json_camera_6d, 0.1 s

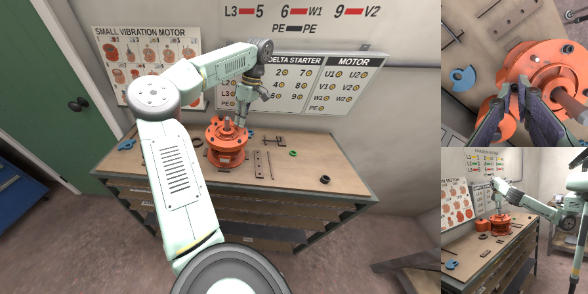R 83 -103 601, -13 79 60, -66 38 -65, 10. Base. Head 9 43. Camera 495, 0 -73 -68
{"arm": {"position": [0.083, -0.103, 0.601], "rotation": [0.741, 0.481, -0.469, -0.658, 0.380, -0.650], "gripper": 0.010}, "base": [0.000, 0.000, 0.000], "head": [0.153, 0.754]}

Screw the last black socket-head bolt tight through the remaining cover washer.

{"arm": {"position": [0.084, -0.103, 0.601], "rotation": [0.556, 0.558, -0.615, -0.820, 0.250, -0.515], "gripper": 0.000}, "base": [0.000, 0.000, 0.000], "head": [0.152, 0.754]}
